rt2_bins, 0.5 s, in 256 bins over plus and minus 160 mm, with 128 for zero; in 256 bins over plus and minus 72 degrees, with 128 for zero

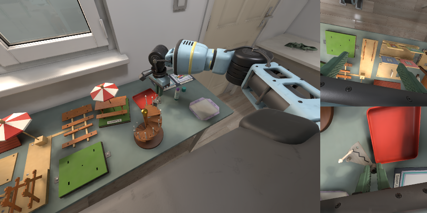R 592 -224 80, -1 0 -100, 97 24 -1, 14. L 324 389 291, 0 0 -100, 0 100 0, 110. Base. Head -26 51. Camera 183 -33 522, 56 -27 -78, -43 -90 0

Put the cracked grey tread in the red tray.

0 172 156 128 128 128 111 234 128 128 128 128 128 128 0 128 128 128 128 128
